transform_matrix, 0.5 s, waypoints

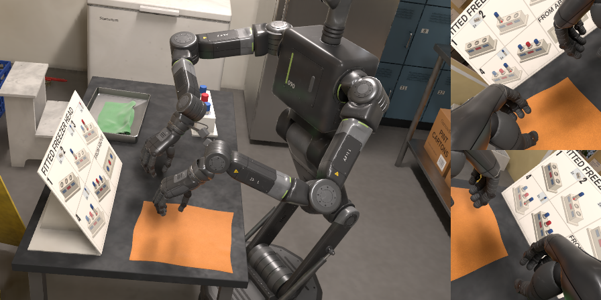R 525 -49 89, 0 -1 -100, 100 8 0, 23, tips 15 28 124, 21 66 126, 4 66 125, -13 67 122, -28 69 109. L 562 121 89, -1 0 -100, -88 47 1, 31, tips 15 -24 125, 21 -70 125, 4 -70 125, -13 -71 121, -28 -72 109. Base. Camera 1122 1074 1033, -50 -67 -55, -85 51 14
right matrix: -0.081 0.997 -0.001 0.525 0.997 0.081 -0.011 -0.049 -0.011 -0.002 -1.000 0.089; gripper: 0.023; thumb: 0.015 0.028 0.124; index: 0.021 0.066 0.126; middle: 0.004 0.066 0.125; ring: -0.013 0.067 0.122; little: -0.028 0.069 0.109
left matrix: -0.472 -0.882 -0.012 0.562 -0.882 0.472 0.003 0.121 0.003 0.012 -1.000 0.089; gripper: 0.031; thumb: 0.015 -0.024 0.125; index: 0.021 -0.070 0.125; middle: 0.004 -0.070 0.125; ring: -0.013 -0.071 0.121; little: -0.028 -0.072 0.109
base: 0.000 0.000 0.000

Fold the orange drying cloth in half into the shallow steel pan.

right matrix: 0.319 0.941 0.115 0.458 0.948 -0.317 -0.040 0.078 -0.001 0.121 -0.993 0.074; gripper: 0.024; thumb: 0.015 0.027 0.124; index: 0.021 0.067 0.126; middle: 0.004 0.066 0.126
left matrix: -0.732 -0.677 0.070 0.577 -0.681 0.729 -0.069 0.234 -0.004 -0.098 -0.995 0.073; gripper: 0.033; thumb: 0.015 -0.023 0.125; middle: 0.004 -0.071 0.125; ring: -0.013 -0.072 0.121; little: -0.028 -0.073 0.109
